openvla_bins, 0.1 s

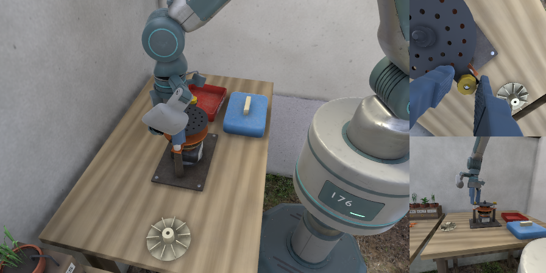R -64 3 647, 3 75 66, 37 61 -70, 34. Base. Camera 620, 0 -72 -69

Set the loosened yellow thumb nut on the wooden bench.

128 128 127 129 131 131 96 128 128 128
